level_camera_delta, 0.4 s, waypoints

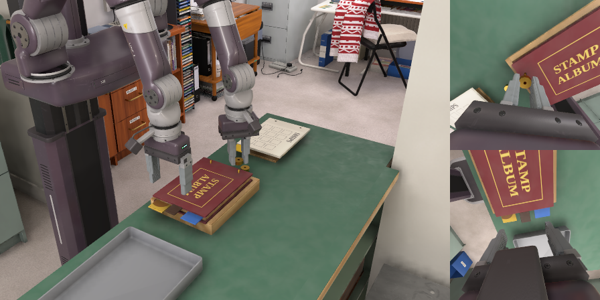R -129 614 921, 1 100 0, 84 -1 -55, 81. L 32 651 1085, 1 100 -1, -97 1 -24, 24. Base. Camera 747, 0 50 87, 100 1 0

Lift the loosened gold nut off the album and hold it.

R500500500500501500500 L495485520500533500476 B500500500
